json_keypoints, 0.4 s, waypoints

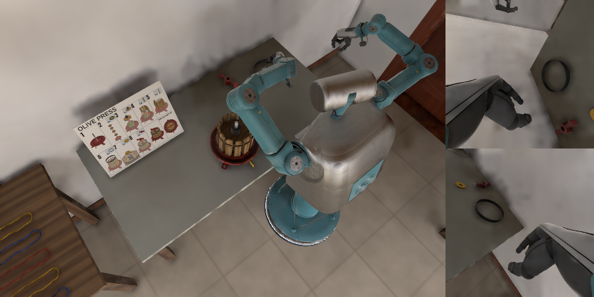R 461 -440 945, 0 1 -100, 96 27 0, 14, tips 15 27 124, 15 67 125, 6 44 74. L 564 -38 995, 61 27 -74, -42 91 -1, 14, tips 15 -26 124, 15 -68 125, 7 -43 75. Base. Camera -80 728 2107, 34 -27 -90, -61 -80 1
{"right": {"points": [460.4, -440.6, 1065.2, 444.3, -444.5, 945.1, 476.7, -435.5, 945.2], "thumb": [15.1, 26.7, 123.9], "index": [15.2, 67.0, 125.2], "middle": [6.3, 43.8, 74.3]}, "left": {"points": [491.1, -70.4, 1084.3, 557.2, -22.2, 994.8, 571.5, -53.4, 995.1], "thumb": [15.0, -26.2, 124.4], "index": [15.3, -67.6, 125.0], "middle": [6.6, -43.3, 74.6]}, "base": [0.0, 0.0, 0.000]}

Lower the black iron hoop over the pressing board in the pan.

{"right": {"points": [526.1, -370.0, 1046.5, 521.7, -389.4, 927.0, 546.9, -367.2, 927.1], "thumb": [15.3, 26.4, 124.0], "index": [14.9, 67.3, 125.2], "middle": [6.3, 43.8, 74.7]}, "left": {"points": [573.3, -110.1, 983.2, 621.5, -76.4, 877.2, 632.3, -109.4, 877.3], "thumb": [15.2, -26.5, 124.2], "index": [15.1, -67.0, 125.2], "middle": [6.6, -43.3, 74.7]}, "base": [-0.1, 0.1, 0.000]}
